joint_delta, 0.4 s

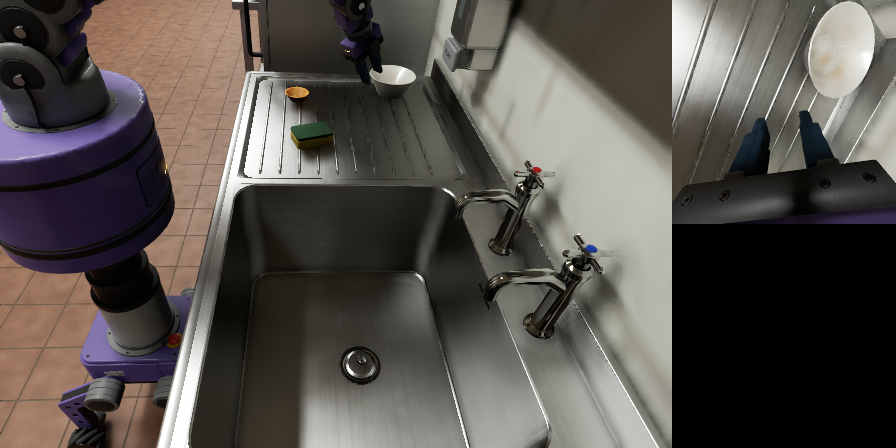R joints -3 19 -23 15 31 11 79, 643 372 1011, 37 23 -90, 70 56 43, 36. Torso joints 190. Base. Camera 460 -707 1472, 8 73 -68, 100 -6 5

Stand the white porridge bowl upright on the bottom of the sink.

R441541534457298516691500
